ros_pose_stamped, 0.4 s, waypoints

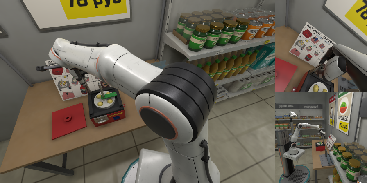R 436 580 235, 0 2 -100, 88 48 1, 9, tips 21 45 176, 22 86 178, 10 64 89, -15 61 79, -31 59 72. Base. Camera 16 173 722, 63 12 -77, 19 -98 0
pose: {position: {x: 0.4356, y: 0.5795, z: 0.2345}, orientation: {x: -0.511, y: -0.860, z: -0.008, w: 0.005}}
gripper: {position: 0.0091}
thumb: {thumb_x: 0.0212, thumb_y: 0.0450, thumb_z: 0.1764}
index: {index_x: 0.0223, index_y: 0.0863, index_z: 0.1781}
middle: {middle_x: 0.0097, middle_y: 0.0644, middle_z: 0.0888}
ring: {ring_x: -0.0148, ring_y: 0.0609, ring_z: 0.0794}
little: {little_x: -0.0313, little_y: 0.0593, little_z: 0.0724}
base: {forward: 0.0000, left: 0.0000, turn_left: 0.000}

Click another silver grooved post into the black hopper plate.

pose: {position: {x: 0.4382, y: 0.5771, z: 0.2514}, orientation: {x: -0.507, y: -0.862, z: -0.004, w: 0.008}}
gripper: {position: 0.0222}
thumb: {thumb_x: 0.0213, thumb_y: 0.0357, thumb_z: 0.1764}
index: {index_x: 0.0215, index_y: 0.0957, index_z: 0.1781}
middle: {middle_x: 0.0085, middle_y: 0.0628, middle_z: 0.0999}
ring: {ring_x: -0.0147, ring_y: 0.0580, ring_z: 0.0899}
little: {little_x: -0.0302, little_y: 0.0562, little_z: 0.0816}
base: {forward: 0.0001, left: -0.0005, turn_left: 0.000}
